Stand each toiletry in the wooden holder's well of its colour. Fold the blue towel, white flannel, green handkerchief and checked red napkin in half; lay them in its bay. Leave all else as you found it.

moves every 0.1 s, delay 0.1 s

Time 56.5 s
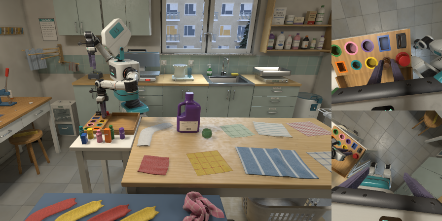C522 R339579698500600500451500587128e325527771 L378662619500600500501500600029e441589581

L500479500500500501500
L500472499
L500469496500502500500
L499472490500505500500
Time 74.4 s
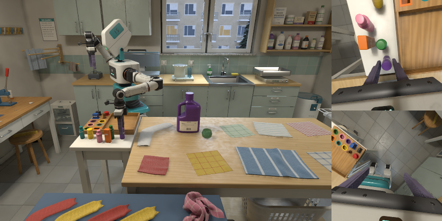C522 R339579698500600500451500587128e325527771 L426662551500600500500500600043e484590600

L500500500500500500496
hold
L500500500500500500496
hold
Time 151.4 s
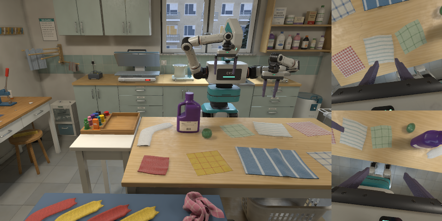C522 R610579630500600500400500499128e540527653 L682612591500600500401500517060e739564635

R503510495500499500488 L493505495500498500500
R505518490500498500500 L487509491500496500500
R506525486500497500477 L483512487500495500497
R508531483500496500500e505508486 L478514483500494500500
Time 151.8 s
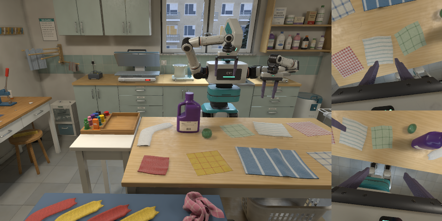C522 R611584628500600500400500498125e541528651 L678614589500600500401500513060e736565632

R509534482500496500489e507508484 L474516480500492500500
R509535481500496500500e508510482 L473518480499492500500
R510536480500496499489e508512482 L473518480499492501500
R510536481499496499500e509513482 L473518480499492501500
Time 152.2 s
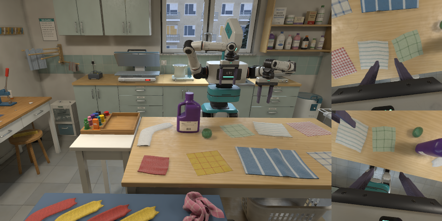C522 R615598620499600501400499491094e544532643 L668621581501600501400501502057e726566625

R509535481499496500488e510513482 L473517480499492500497
R509535481500496500500e511514482 L472517480499492500500
R510536481500495499489e511515482 L472518480499492501500
R510536482499495499500 L474520482500492501500
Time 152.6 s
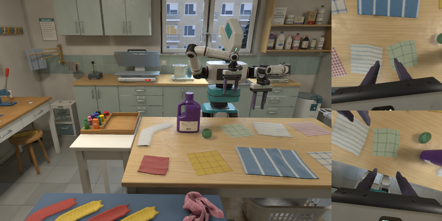C522 R619615611499600501401500485071e549538635 L655629572501600500401501490054e713569619

R509536484499496500496 L475521484500493500500
R507537486 L476524487499496500500
R507538488500500499497 L477526490499498500497
R506539490e511516488 L479529493
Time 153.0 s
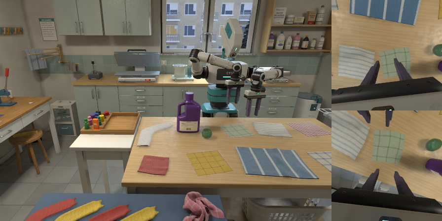C522 R623631604500600500402500479056e554546627 L644638565500600501402501480054e699574615

R505540491499500500497 L482532495
R505540492 L486532496
R504539494 L489532497
R502535496 L494530498
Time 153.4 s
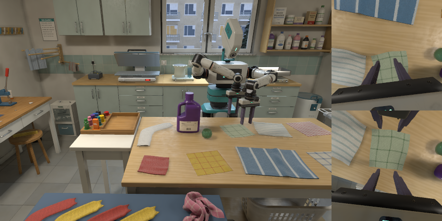C522 R626649600500600500402500479050e559554621 L636652562500600501402501479051e690582614

R501531498e507514493 L496526499
R501526499e506510495 L499521499
R501520500e505509496 L500517500
R500514500e503507497 L500512500
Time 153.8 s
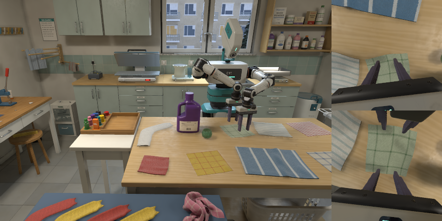C522 R626663599500600500402500480050e563561618 L634664562500600500402501479051e687588614

R500509500 L500508501
R500504500
L500501500
hold
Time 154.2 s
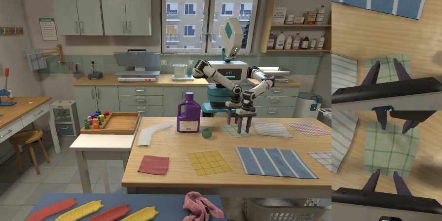C522 R627668599500600500402500480050e564563617 L634668562500600500402500479051e687590614

hold
R500500500
R500502500 L500502500
R500505500 L499505500
R500506500 L499506500
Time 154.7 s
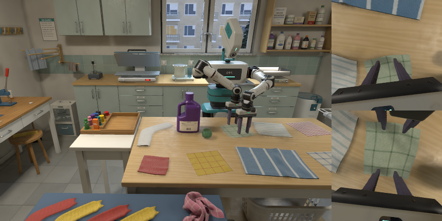C522 R626668599500600500402500480050e564564617 L634668562500600500402500479051e687590614

R500506500 L500505500
R500505500 L500505500
R500505499 L500505500
R500504499 L500505500
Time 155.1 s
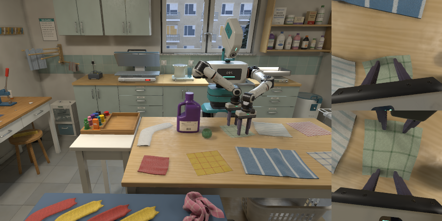C522 R626671599500600500402500480050e564565616 L634671562500600500402500479051e687591614

R500503500
L500501500500500501500
hold
hold
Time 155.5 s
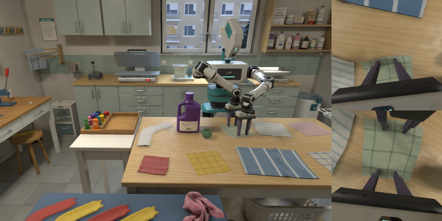C522 R626672599500600500402500480050e565566616 L634672562500600500402500479051e687592614

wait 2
R500501500 L500501500
R500502500 L500502500
L500502500
R500502500
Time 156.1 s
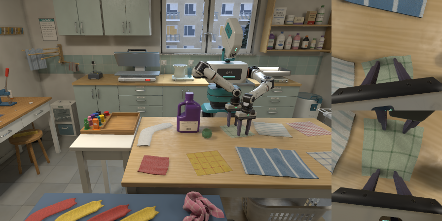C522 R626672599500600500402500480050e565566616 L634672562499600500402499479051e687592614

L500502500
L500503499
hold
hold
hold
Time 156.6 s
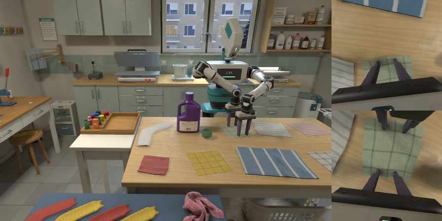C522 R626672599500600500402500480050e565566616 L634673562500600500402500479051e687593614

R500503500
R500503500501500500490 L500503500500500500490
R500502500501500500490 L500503500500500500490
R500502500500500500490 L500503500500500500490
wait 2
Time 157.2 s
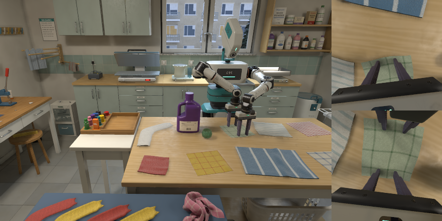C522 R626672599500600500402500480050e565566616 L634673562500600500402500479051e686593614

R500502500500500500504 L500502500500500500503
R500503500500500500496 L500503500500500500495
L501503500500500500490
R499502500 L501503500500500500490
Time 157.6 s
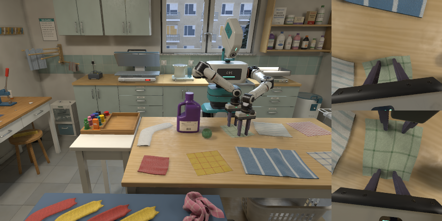C522 R627672599500600500402500480044e565566616 L634673562500600500402500479044e686593614

L500503500500500501503
R500503500501500500493 L500503500500500501496
hold
hold
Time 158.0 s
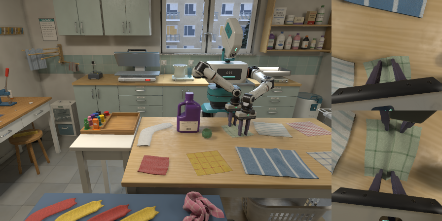C522 R627672599500600500402500480030e564566616 L634673562499600499402499479037e687592614

R500502500
R500502500500500500493 L500503500501501500492
hold
R499503500500500500494 L499503500500500500495
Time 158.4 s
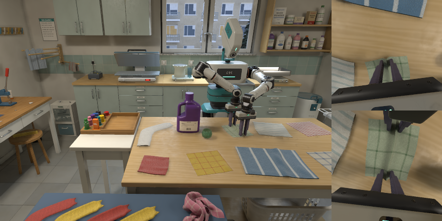C522 R627672599500600500402500480023e565566616 L634672562500600500402500480023e687593614

hold
R499502500500500500493 L500503500500500500492
hold
R500503500501500500497 L500503500500500500497
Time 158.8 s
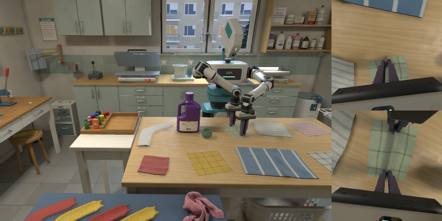C522 R627672599500600500402500479011e564566616 L634673562500600499402500480010e687592614

hold
R500502500500500500495 L500503500501500501495
hold
L500504500500500500500
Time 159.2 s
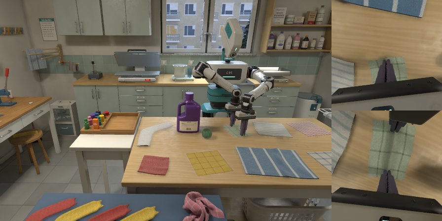C522 R627672599500600500402500479003e564567616 L634673562500600500402500480003e687593614

R500503500
hold
L500503500
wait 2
R500499500 L500499500
R500494500 L500495500
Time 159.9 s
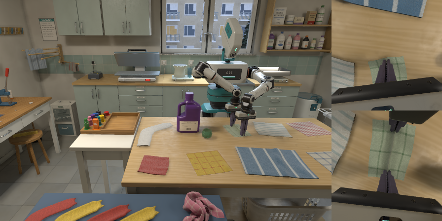C522 R627672599500600500402500479003e564566616 L634672562500600499402500480003e687593614

R500486500 L500486499
R500479500 L500479500
R500475500 L500475500
R500474501 L501474500
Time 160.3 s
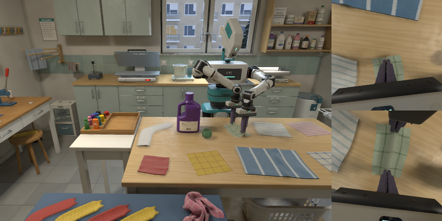C522 R627665598500600500402500480003e563564617 L634666562500600499402500480003e688590614

R500473500 L501473500
R500473500 L500473500
R501474501 L501474500
R503476501e500487506 L503476501
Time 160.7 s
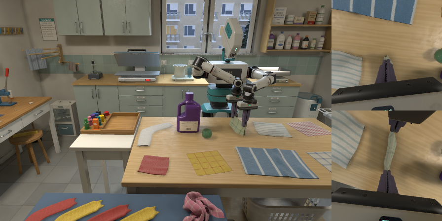C522 R627653598500600500402500479003e560558619 L634654562500600499402499480003e689583614

R504479503501498500500e503489505 L507479503500498500500
R506481504500495500500 L511480504500495500500
R507484504500492500500 L516483506501492500500
R507486505500490500500 L520486508501490500500
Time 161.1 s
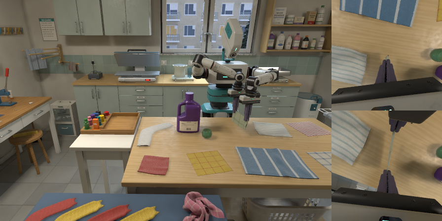C522 R629644600500600500403500474003e560553622 L638644563499600499403499475003e693578614

R509488505500489500500 L523489510500490500500
R511490506500489500500 L525489510500489500500
R512490506500489500500 L525490511501489500500
R512490505500489500500 L525490511501489499500
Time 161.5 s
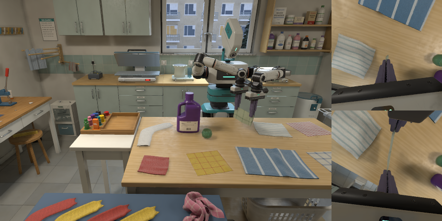C522 R633639602500600500409500459003e562552622 L648639568499600499409499459003e705574616

R512490505501489500500 L525490511500489499500
R512490506501489500500 L525490512500489500500
R512490505500489500500 L524490513501489500500
R512491505500489500500 L524490513501489500500
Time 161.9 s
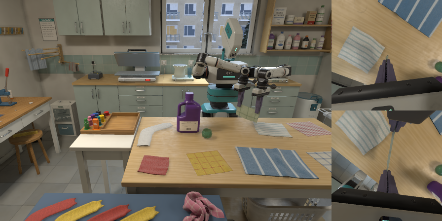C522 R638634604500600501417501444003e566552622 L659634573500600499417499444003e717572620

R511491504500490500500 L522491511500490500500
R511492503500491500500 L520491510500491499500
R509493503500493500500e509496502 L517493509501492499500
R507494502500494500500 L513495507501494500500
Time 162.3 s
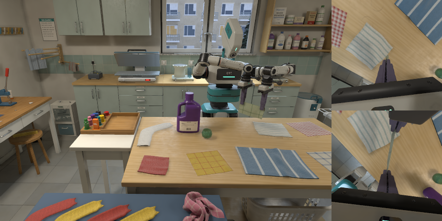C522 R643630606500600501426501432003e570551622 L669630578500600499426500432003e726570624

R505496502500495500500 L509496505500496500500
R503498501500497500500 L506497503500497500500
R501499500 L503499502
hold
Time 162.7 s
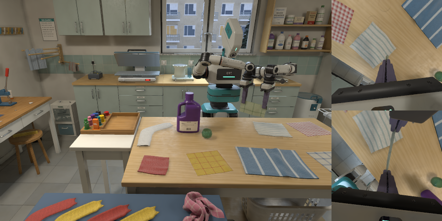C522 R645628607500600501431500428003e573550623 L672629580500600500430500428003e730569627

hold
hold
R500500500
hold
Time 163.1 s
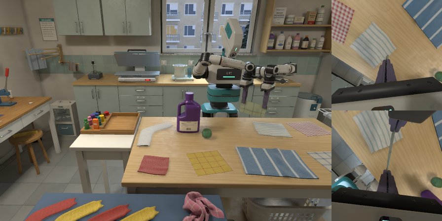C522 R645628607500600501431501428003e573550623 L672629580500600500430500428003e731569627

hold
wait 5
B499500498
B498500493
B497500486
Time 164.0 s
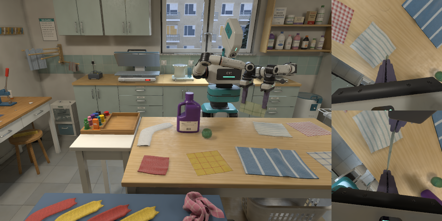C522 R645628607500600501430501428003e573550623 L672629580500600500430500429003e730569627

B495500478
B494500471
B492500466
B491500460
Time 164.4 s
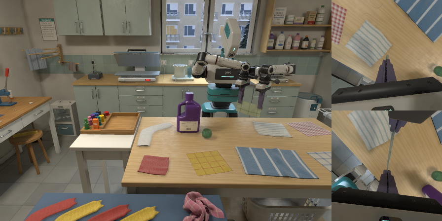C522 R638628608500600501425501434003e568550629 L662629580500600500425500434003e725569623

B489501454
R499500500 L499500500 B488501448
B487501443
B486501438
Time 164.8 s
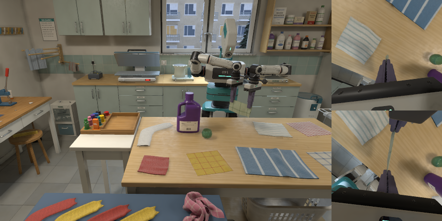C522 R624628613500600501416501446003e558550643 L644629582500600500416500446003e713569615

B485501434
L500499500 B484501430
B483501427
B483501424
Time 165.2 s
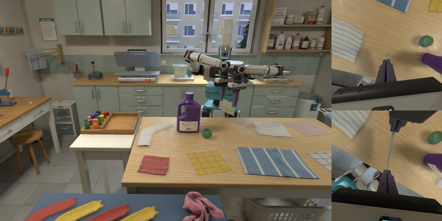C522 R606628624501600500407501464003e548550666 L619629588500600500406500465003e694569606

B483501422
L499500500 B482501420
R500500501 B481501419
B481502418
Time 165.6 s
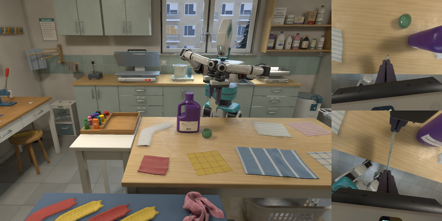C522 R588629640501600500401501488003e542550695 L591629603500600500401500489003e669569602

B481502418
B481502418
B482501419
B482501421
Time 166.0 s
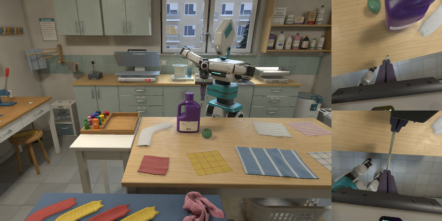C522 R575628662501600500401501514003e544550726 L568629624500600500401500514003e644569604

B483501423
B483501426
B484501429
B485501433
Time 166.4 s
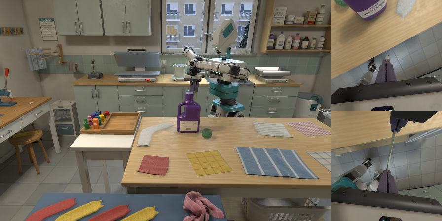C522 R567628684501600500407501537003e552550754 L552629649500600500407500537003e620569612

L501500499 B486501437
B486501442
B487501447
B489500452
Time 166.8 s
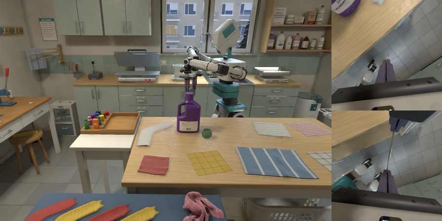C522 R565628703501600500416501554003e565550775 L544629671500600500416500554003e603569622

R500500499 B491500457
B492500463
B493500470
L500500499 B495500477
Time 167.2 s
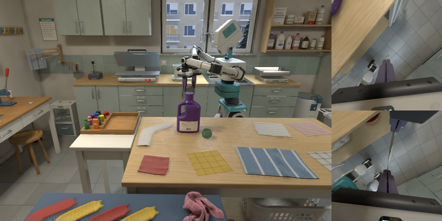C522 R566628715501600500423501564003e575550788 L541629687500600500423500564003e593569631

B496501484
L500501498 B498500490
R500500499
L500500500 B504500500
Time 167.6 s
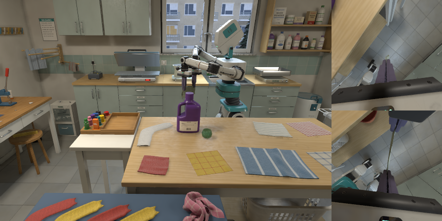C522 R566628719500600500426501567003e580550792 L541629691500600500426500568003e589569634

B509500500
B516500500
B523500500
B529500501
